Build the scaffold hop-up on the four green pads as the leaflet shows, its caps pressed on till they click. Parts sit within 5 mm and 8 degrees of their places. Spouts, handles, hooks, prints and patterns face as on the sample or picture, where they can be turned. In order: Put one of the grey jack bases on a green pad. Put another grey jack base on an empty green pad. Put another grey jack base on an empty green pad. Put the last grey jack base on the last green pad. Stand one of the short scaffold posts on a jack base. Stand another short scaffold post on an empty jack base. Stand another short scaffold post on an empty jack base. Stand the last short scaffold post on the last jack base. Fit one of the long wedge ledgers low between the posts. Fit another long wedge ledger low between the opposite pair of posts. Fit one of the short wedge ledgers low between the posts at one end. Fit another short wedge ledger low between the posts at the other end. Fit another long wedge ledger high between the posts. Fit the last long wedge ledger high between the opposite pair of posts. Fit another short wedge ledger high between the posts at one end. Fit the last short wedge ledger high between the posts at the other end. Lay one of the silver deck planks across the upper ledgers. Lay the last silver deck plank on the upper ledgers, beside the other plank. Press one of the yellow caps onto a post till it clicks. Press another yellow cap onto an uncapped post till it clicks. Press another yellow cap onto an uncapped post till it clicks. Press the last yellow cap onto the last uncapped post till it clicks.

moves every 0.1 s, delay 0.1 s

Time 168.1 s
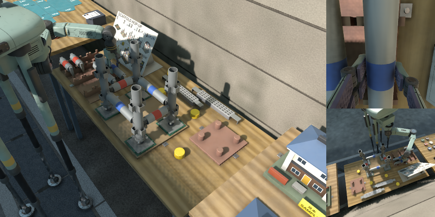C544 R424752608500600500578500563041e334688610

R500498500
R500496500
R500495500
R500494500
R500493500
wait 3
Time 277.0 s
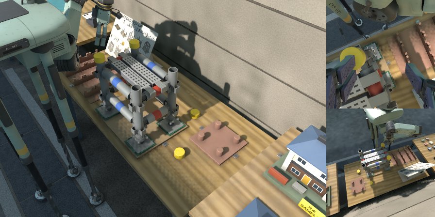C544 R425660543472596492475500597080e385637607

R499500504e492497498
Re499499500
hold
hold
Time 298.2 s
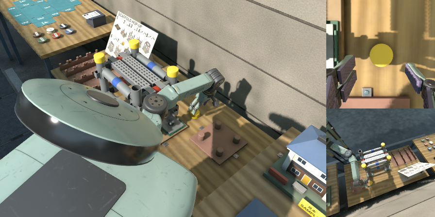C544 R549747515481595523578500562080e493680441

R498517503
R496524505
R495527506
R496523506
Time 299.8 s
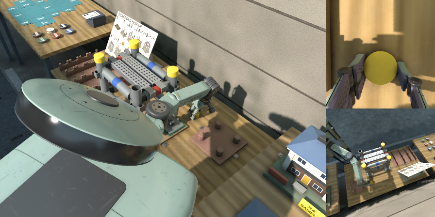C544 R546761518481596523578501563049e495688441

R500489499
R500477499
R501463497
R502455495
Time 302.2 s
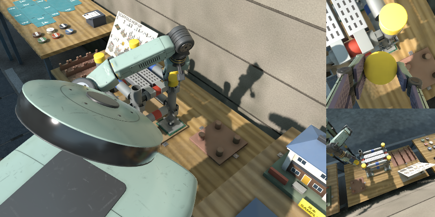C544 R509668474493593535598500518049e438643419

R450485486501511501500
R449489487501512501500
R450494489501512500500e463514468
R452498490501511500500e466510464
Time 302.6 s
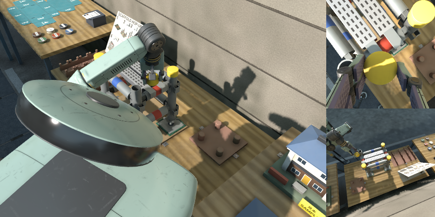C544 R488663468499593538600500501049e421647407

R462502492500508500500e475509471
R475505495500505500500e484512483
R487504498500503500500
hold
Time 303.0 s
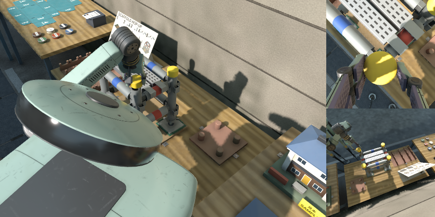C544 R473664465504592539599500490049e409653395

R500500500
hold
hold
hold
R500504500e498498496
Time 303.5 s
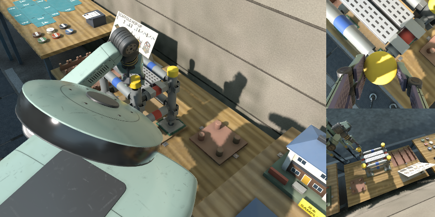C544 R473664465504592538599500489049e409653394

R500508500e497497493
R499510500e497496492
R500509500e498495492
R500506501
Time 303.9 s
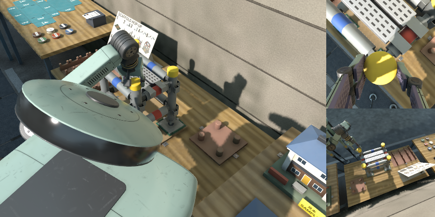C544 R473667465504592538599500489049e408652392

R500504503498500500500
R500505503495500501500
R500507502493500501500
R500509501494500501500
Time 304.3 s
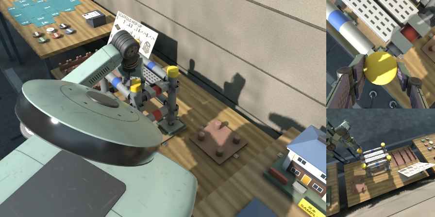C544 R473669466503594534599500489049e408651392

R500510500496500501500
R500510500
R500510500
R500509500
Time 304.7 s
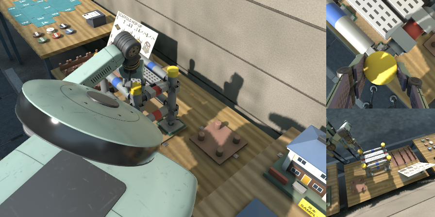C544 R473674466502596529599501489049e409652394

R500507500
R500509500
R499511500
R499511500
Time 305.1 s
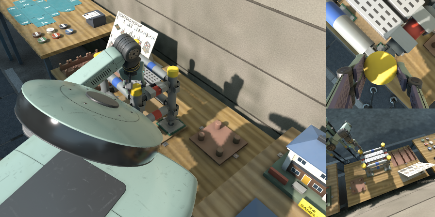C544 R473675466503595530599501489049e409653394

hold
hold
R499505500
R499499500
R499498500
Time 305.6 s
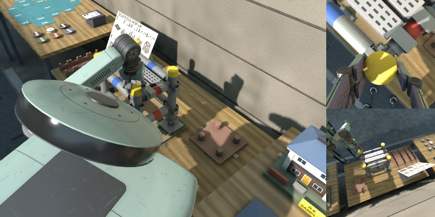C544 R473675466503595530599500489049e409653394

hold
hold
R499498500500500500521
R499499500
hold
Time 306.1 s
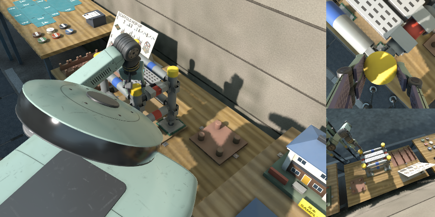C544 R473674466503596529599500489050e409653394

hold
hold
hold
hold
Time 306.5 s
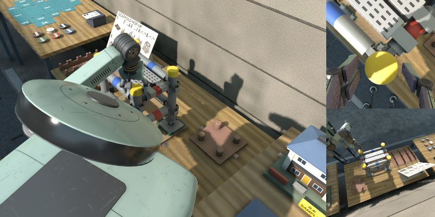C544 R473674466503596529599500489070e409653394

hold
R500491497
R500480494
R499469492
R499461491500500500510
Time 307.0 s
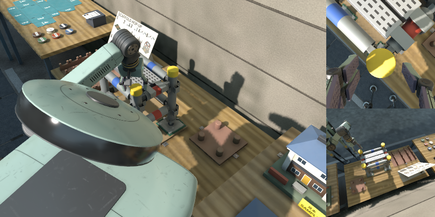C544 R473669464503596529599500489070e409651394

R500457492e511485505
R500459493e513494515
R500468495e511497515
R500479497e509498512
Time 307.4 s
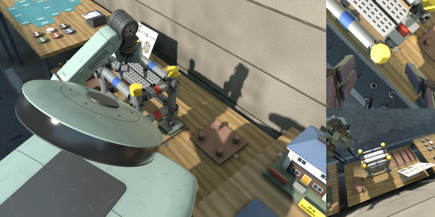C544 R473651461503595529599500489080e414645396

R500489499e506499508
R500497500
hold
hold
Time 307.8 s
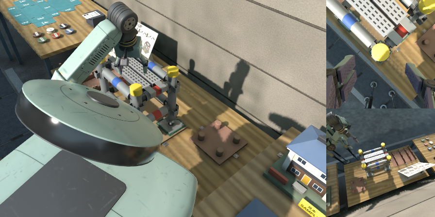C544 R473646460503596529599500489080e416645399

hold
hold
hold
hold
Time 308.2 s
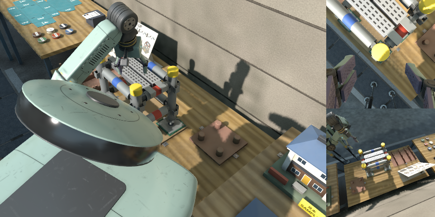C544 R473646460503596529599500489080e416645399

hold
hold
hold
hold
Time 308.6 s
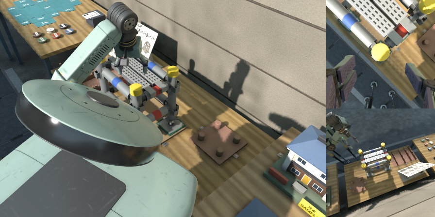C544 R473646460503596529599500489080e416645399

done
